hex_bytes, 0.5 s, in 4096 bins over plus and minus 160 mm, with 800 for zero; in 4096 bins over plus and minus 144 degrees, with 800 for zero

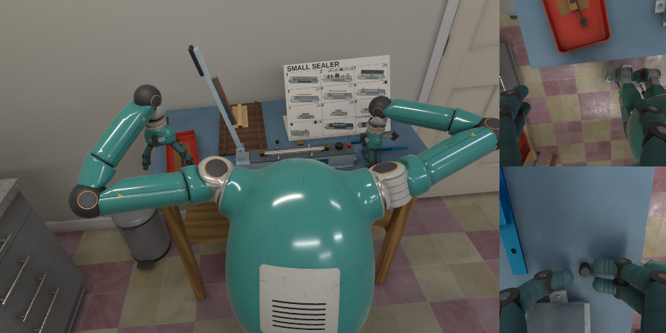R 373 815 911, -2 100 0, 4 0 -100, 20, tips 0 -19 130, 12 18 131, -12 18 131. L -306 652 775, 0 100 0, 99 0 -11, 126, tips 0 75 145, 12 -74 147, -12 -74 147. Base. Camera 826, -5 66 75, 100 8 0

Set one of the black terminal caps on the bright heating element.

7FF8038847FF807800D80800800800800800800800800800800800800800800800000800800800800800800800800800800800800
